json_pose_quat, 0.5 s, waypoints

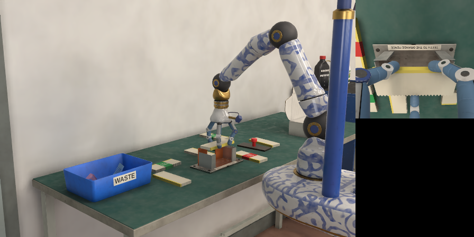R 477 18 918, 0 0 -100, 51 86 0, 68, tips 0 -38 146, 32 16 145, -45 26 147. Base. Camera -591 1356 1387, 68 -70 -21, -71 -70 -1
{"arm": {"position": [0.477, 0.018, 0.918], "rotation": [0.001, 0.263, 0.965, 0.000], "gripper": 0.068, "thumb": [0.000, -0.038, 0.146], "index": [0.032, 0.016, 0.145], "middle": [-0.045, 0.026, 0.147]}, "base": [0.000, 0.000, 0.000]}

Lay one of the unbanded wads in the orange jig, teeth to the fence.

{"arm": {"position": [0.477, 0.017, 0.862], "rotation": [0.001, 0.261, 0.965, 0.000], "gripper": 0.051, "thumb": [0.000, -0.028, 0.143], "index": [0.021, 0.014, 0.143], "middle": [-0.024, 0.013, 0.143]}}
